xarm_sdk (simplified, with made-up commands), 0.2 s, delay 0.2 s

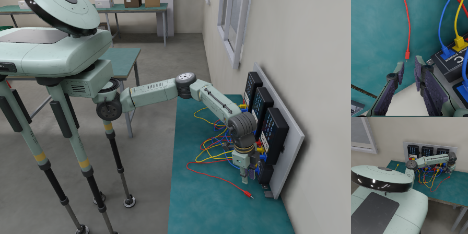R 835 -201 102, 22 -2 -97, 51 85 10, 21. Base. Camera 673 -767 777, -15 79 -59, 99 17 -2
arm.set_servo_cartesian([834.8, -201.1, 101.6, 174.1, 11.6, 147.8])
arm.set_gripper_position(148)
base.move(0.0, 0.0, 0.0)

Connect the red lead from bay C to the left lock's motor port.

arm.set_servo_cartesian([837.0, -204.0, 54.4, 173.8, 11.6, 146.5])
base.move(0.1, 0.0, 0.0)
